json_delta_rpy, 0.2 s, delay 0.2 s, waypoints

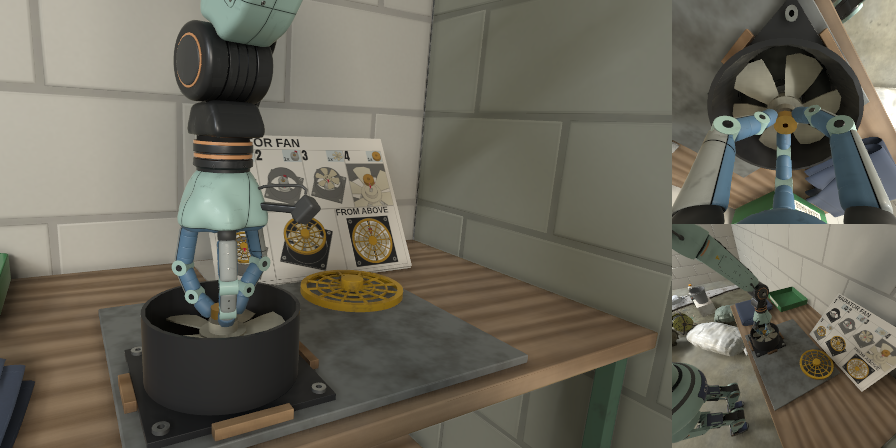R 428 111 96, 0 0 -100, -35 94 0, 20, tips 0 -17 146, 18 9 147, -15 8 146. Camera -58 234 299, 86 -46 -21, -46 -89 5

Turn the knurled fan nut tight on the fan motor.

{"arm": {"position": {"x": 0.0, "y": 0.4, "z": 0.7}, "rotation": {"roll": 0.0, "pitch": 0.0, "yaw": -52.1}, "grip": 0.04, "thumb": {"thumb_x": 0.0, "thumb_y": 12.2, "thumb_z": -6.1}, "index": {"index_x": -18.7, "index_y": -9.0, "index_z": -10.4}, "middle": {"middle_x": 16.3, "middle_y": -9.2, "middle_z": -9.6}}}
